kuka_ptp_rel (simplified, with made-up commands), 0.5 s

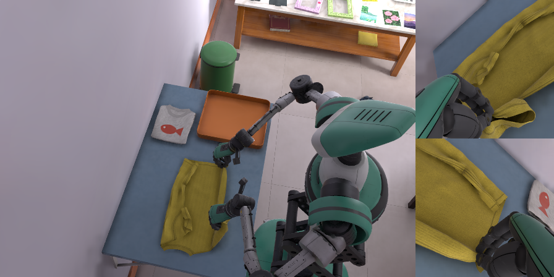R joints 48 56 -74 112 34 -64 63, 438 -181 47, -17 1 -99, 99 1 -17, 0, tips 15 43 123, 21 55 126, 4 53 124, -13 49 122, -28 51 109. L joints 69 51 -92 124 38 -76 81, 393 110 108, -17 0 -98, -98 -1 17, 0, tips 15 -47 121, 21 -54 125, 4 -54 125, -12 -51 122, -28 -53 109. Torso joints 305. Base. Camera 347 861 1705, 9 -57 -81, -98 -21 4

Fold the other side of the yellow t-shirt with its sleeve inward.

R: PTP_REL {A1 2.54, A2 -2.22, A3 0.87, A4 -3.76, A5 6.13, A6 -2.31, A7 -4.37}
R: SET_thumb({thumb_x 0.6, thumb_y 1.7, thumb_z 0.4})
L: PTP_REL {A1 3.79, A2 -3.35, A3 2.00, A4 -9.24, A5 9.34, A6 1.74, A7 -7.20}
SET_torso({t1 -1.9})
